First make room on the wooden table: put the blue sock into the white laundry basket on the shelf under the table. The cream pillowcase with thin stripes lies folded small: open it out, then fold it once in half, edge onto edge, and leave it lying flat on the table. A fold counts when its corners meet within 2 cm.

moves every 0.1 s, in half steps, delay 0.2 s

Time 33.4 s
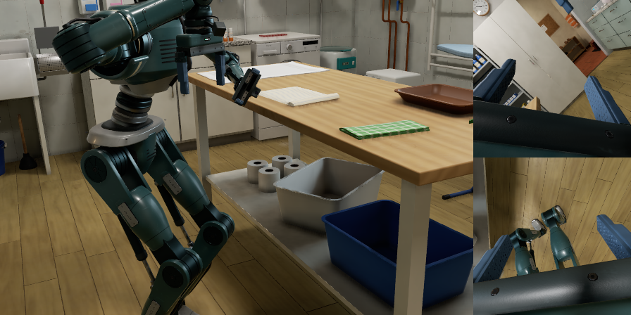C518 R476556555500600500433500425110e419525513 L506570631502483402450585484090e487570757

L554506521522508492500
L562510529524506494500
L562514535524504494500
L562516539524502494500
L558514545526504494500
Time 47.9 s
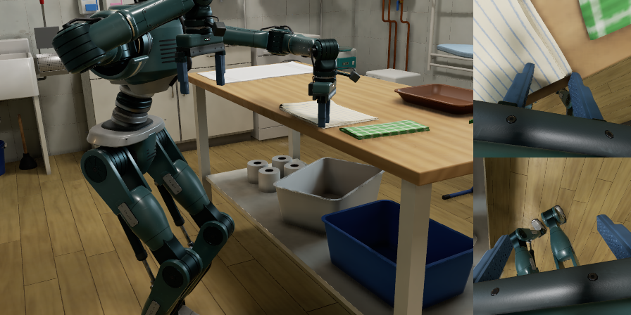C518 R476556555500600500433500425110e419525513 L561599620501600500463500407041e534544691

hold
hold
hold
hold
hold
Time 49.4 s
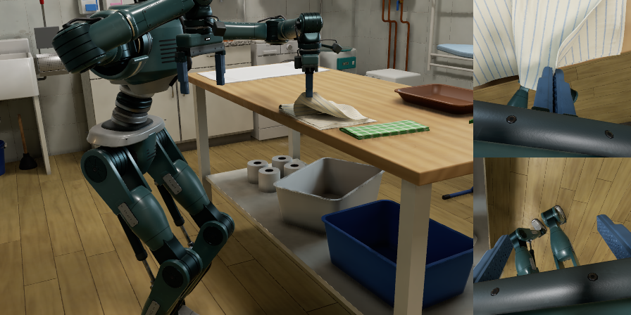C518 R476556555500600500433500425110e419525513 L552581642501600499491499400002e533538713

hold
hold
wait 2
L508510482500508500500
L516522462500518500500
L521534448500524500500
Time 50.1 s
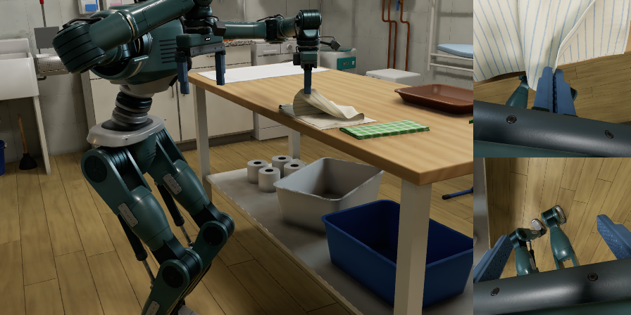C518 R476556555500600500433500425110e419525513 L552579643500600499493499400002e533537716

L523538440500528498500
L523538442500530498500
L521534450498526500500
L518532458498516500500
L514530466
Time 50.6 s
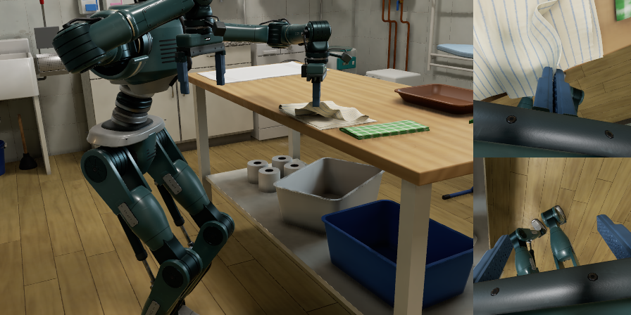C518 R476556555500600500433500425110e419525513 L557588629500600500470500405002e535540701

L510532472500502498500
L508530478
L506518486
hold
hold
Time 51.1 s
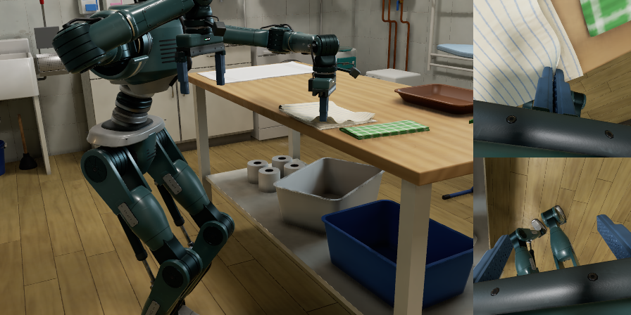C518 R476556555500600500433500425110e419525513 L561597620500600500463500407002e534543691

hold
L498498502502500500540
L496498502504500500540
L496496500502500498540
L498494498500500498540
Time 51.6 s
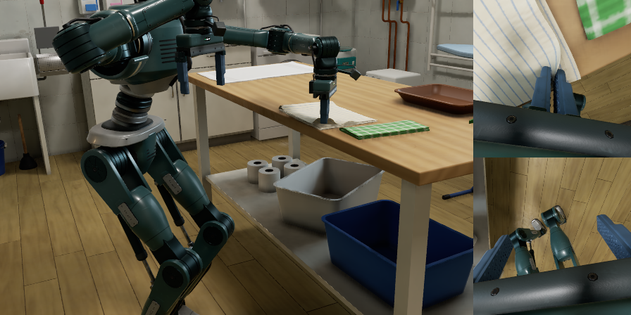C518 R476556555500600500433500425110e419525513 L561597620500600501463501407011e534544691

L498492494500500500540
L496488490500500502537
L496488488
L494490488
L494492488
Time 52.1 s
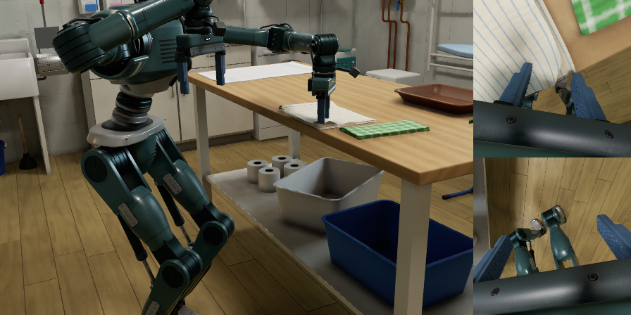C518 R476556555500600500433500425110e419525513 L560595618501600501463501407056e534543689

L496496492
L500498496
hold
L500500500
hold
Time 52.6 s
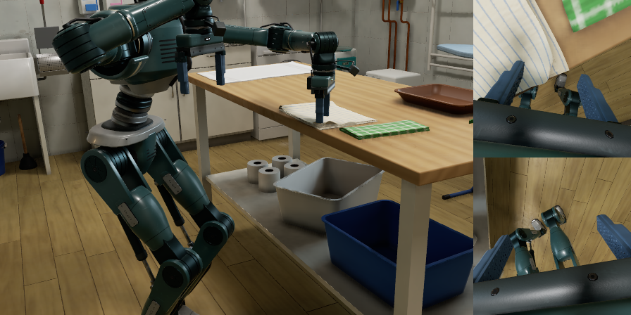C518 R476556555500600500433500425110e419525513 L559593616500600501463501407070e534542687

L500502500
L500512500
L500524500
L500526500
L500522500
L500516500
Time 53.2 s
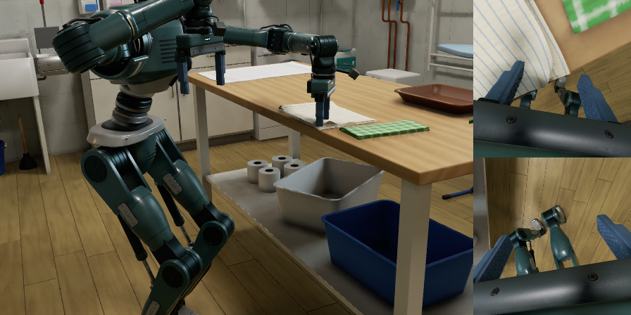C518 R476556555500600500433500425110e419525513 L559597616500600501463501407070e534543687

L500510500
hold
L500506500
L500506500500500500500
hold
L500506502500500500460
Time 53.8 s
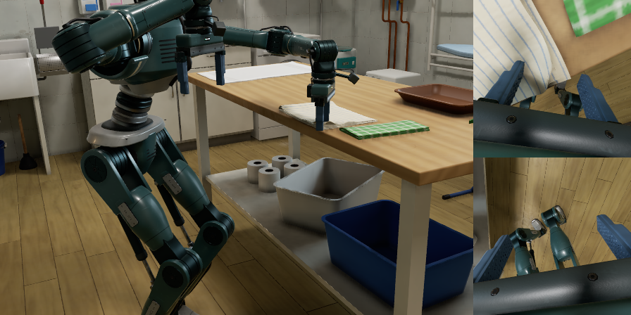C518 R476556555500600500433500425110e419525513 L559599616501600501463502407070e534544687

L504504512500500500460
L508502524500500502460
L510502528498500502460
L510502526498500500490
L508502524500500500490
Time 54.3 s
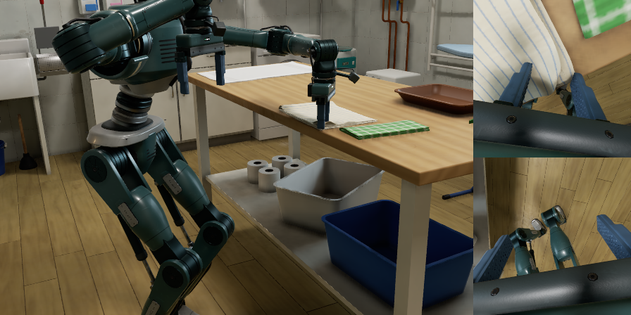C518 R476556555500600500433500425110e419525513 L560599619501600502463502407047e534544689

L510502524500500500490
L508502520500500500490
L504502514500500500490
L502502506
L502502502500500502490
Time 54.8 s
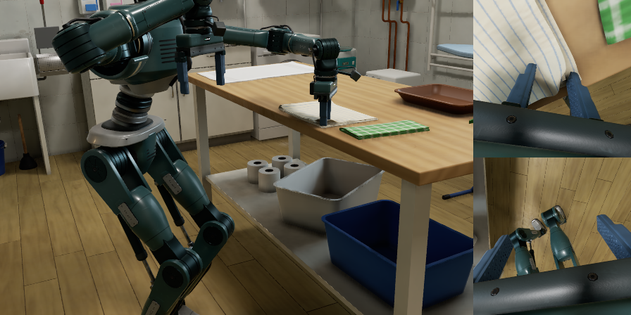C518 R476556555500600500433500425110e419525513 L563599625501600501463502407041e535544695

L500502500500500502490
L500502498500500500490
L498502498500500500490
L498504498500500500490
L500504498500500500494
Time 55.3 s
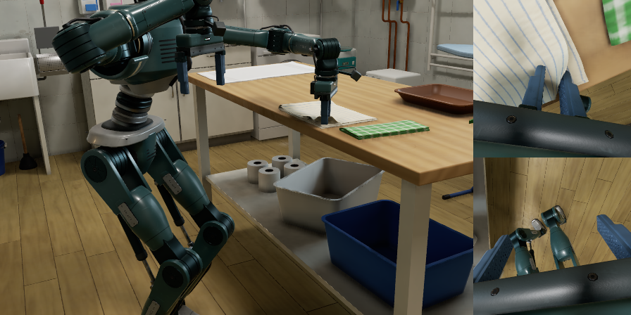C518 R476556555500600500433500425110e419525513 L563599626501600502463502407015e535544695

hold
hold
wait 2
L494490512500494500500
L488476526500486502500
L484460538500478502500
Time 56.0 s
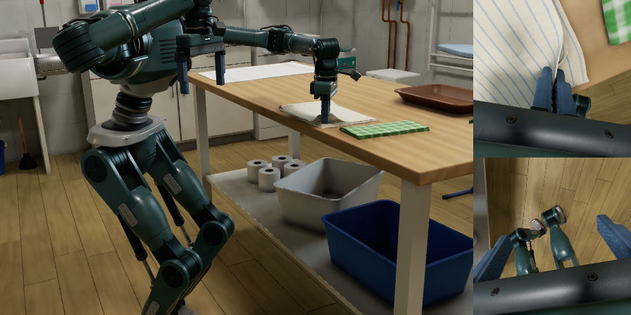C518 R476556555500600500433500425110e419525513 L563599626501600502464502407004e535544695

L482452542500474500500
L482452542500474500500
L482458540500476502500
L486466532500482502500
L490474524500486500500
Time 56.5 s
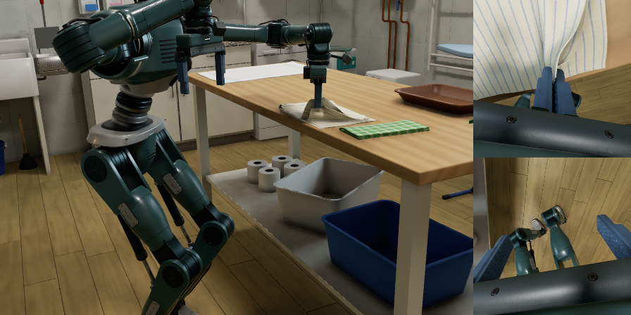C518 R476556555500600500433500425110e419525513 L558588637500600501485501401003e534540706

L496486514
hold
L500500500
hold
hold
hold
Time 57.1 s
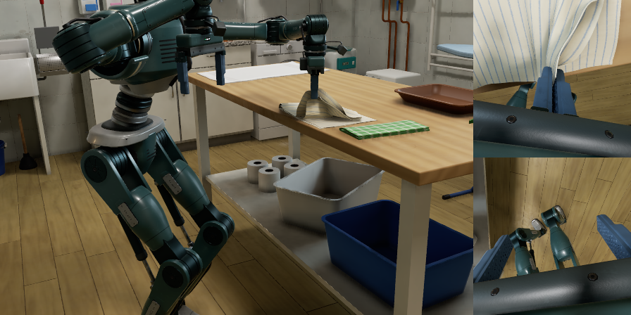C518 R476556555500600500433500425110e419525513 L556583641500600501493501400003e534538712

hold
L490494522500492500500
L480488546500484500500
L473484564500478500500
L469482574500474502500
L467480580500472502500
L467478582502474500500
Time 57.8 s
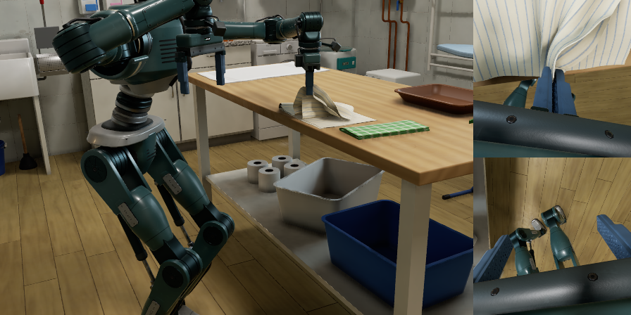C518 R476556555500600500433500425110e419525513 L553581650500600501503501400003e531538721

L465480582502474500500
L465484582500472502500
L465488584500470502500
L465492584502470502500
L465496584502472504500
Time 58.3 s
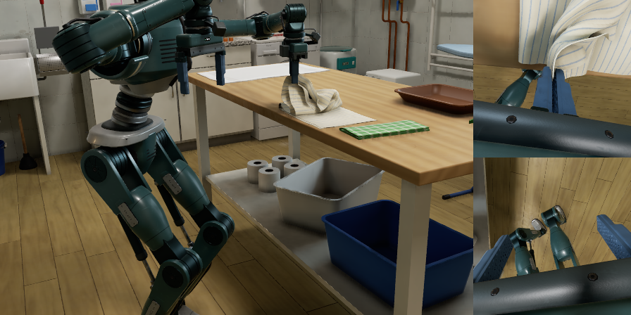C518 R476556555500600500433500425110e419525513 L543575673500600500529500404003e520535743

L465500584500472506500
L465504582500470506500
L467510582500470506500
L467514578500472506500
L469518574500472506500
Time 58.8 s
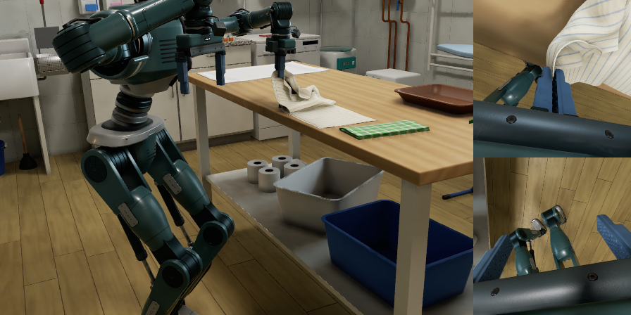C518 R476556555500600500433500425110e419525513 L534575696496600500555502417003e500532762

L473522566502476502500
L475524562502480498500
L477528558502480498500e426488519
L477530558502480498500e430492513
L479532558502480496500
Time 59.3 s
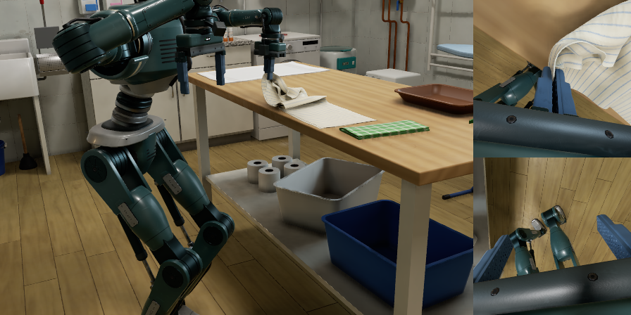C518 R476556555500600500433500425110e419525513 L526580717494600498574503433003e476528772

L479534556502480496500
L479536556502480496500
L479536556500482496500
L479534556500482498500
L479534554502480498500
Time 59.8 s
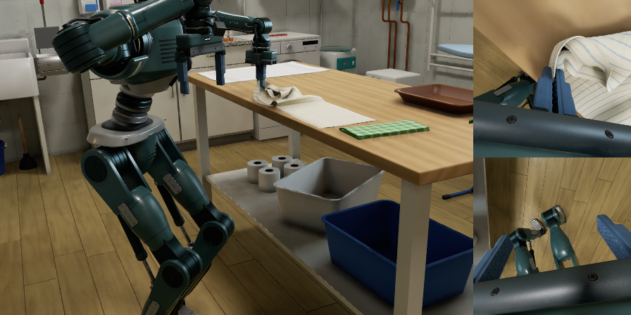C518 R476556555500600500433500425110e419525513 L519590733498600499585502448003e458524774

L482528546502484498500
L486522536502488498500
L492512520
L498504506500498500500
hold
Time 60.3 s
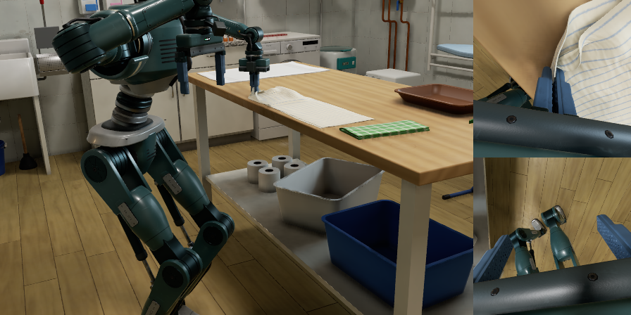C518 R476556555500600500433500425110e419525513 L514598746500600499592500462003e447521773

L500500500
hold
hold
L500502500500500500540
L500502500500500500540
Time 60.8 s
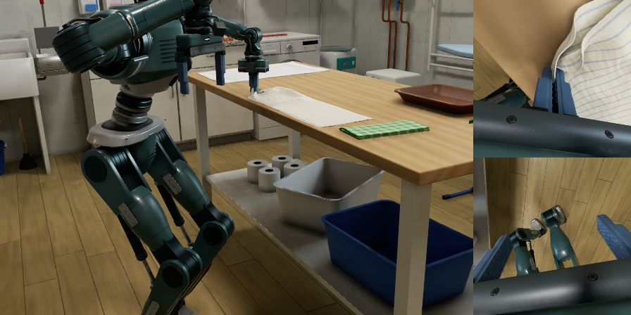C518 R476556555500600500433500425110e419525513 L514598747500600499593500463003e446521772

L500500500500500500540
L500500500500500500540
L500500500500500500534
hold
hold
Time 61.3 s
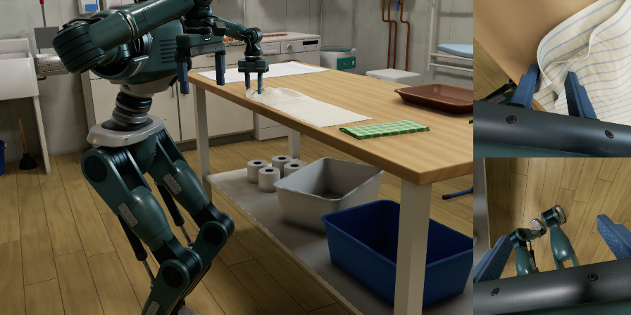C518 R476556555500600500433500425110e419525513 L514599747500600499593500463040e446521772

hold
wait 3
L500496500
L500490500
L500480500e490508500
L500472500e492504498
